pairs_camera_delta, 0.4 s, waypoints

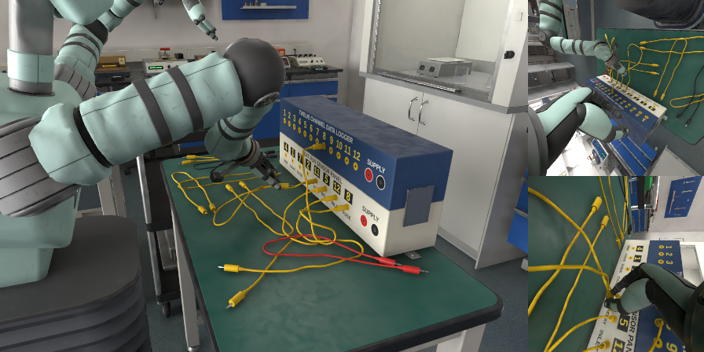R 32 20 941, 65 72 24, 8 -38 92, 2, tips 12 30 105, 13 51 106, 5 38 53. L -136 -381 1035, 51 46 72, -32 -68 66, 8, tips 12 -25 104, 13 -54 105, 6 -37 63. Base. Camera 458, -1 -92 -39

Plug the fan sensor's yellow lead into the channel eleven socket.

R: position x=-22 y=-37 z=-66 rotation rx=+1.0 ry=-8.3 rz=-3.6 grip=-2 thumb thumb_x=+1 thumb_y=+15 thumb_z=-5 index index_x=+2 index_y=-15 index_z=-5 middle middle_x=+0 middle_y=+0 middle_z=-1 | L: position x=+0 y=+0 z=-1 grip=+1 thumb thumb_x=+0 thumb_y=+1 thumb_z=+0 index index_x=+0 index_y=+0 index_z=+0 middle middle_x=+0 middle_y=+0 middle_z=-1 | base forward=+0 left=+0 turn_left=+0.0
